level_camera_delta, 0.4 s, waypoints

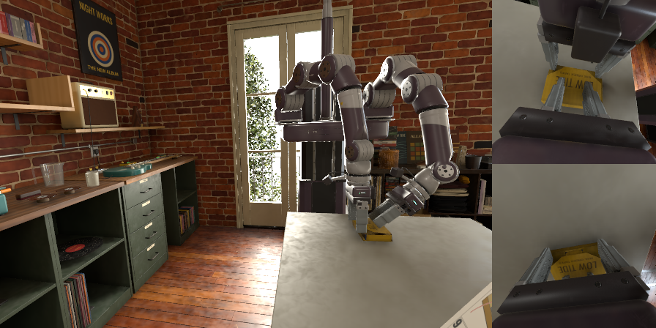R 333 317 735, 0 100 0, 16 0 99, 87. L 388 306 725, -75 65 12, 16 1 99, 36. Base. Camera 1211, -1 16 99, 100 4 0

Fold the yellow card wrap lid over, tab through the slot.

R503504500499500500501 L502501499500500500499 B500500500
